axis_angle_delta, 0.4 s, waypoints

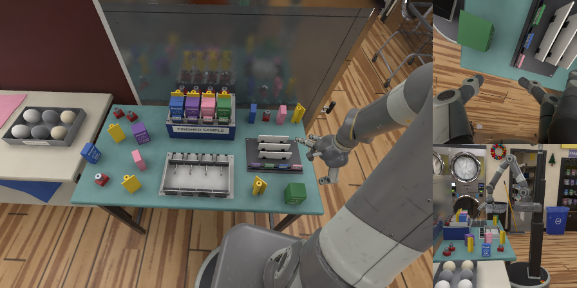R 476 -96 987, 7 4 -100, 89 46 8, 73, tips 0 -57 176, 30 124 157, 0 39 178, -30 124 157. Base. Head 15 56. Camera 9 176 1704, 54 15 -83, 27 -96 0

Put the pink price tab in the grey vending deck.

position: 4.1 4.6 0.3; rotation: 0.03 -0.11 -0.99 14.0; gripper: 4.4; thumb: 0.0 1.7 0.0; index: 0.0 0.0 0.0; middle: 0.0 -1.2 0.0; ring: 0.0 0.0 0.0
base: 0.0 0.0 0.0
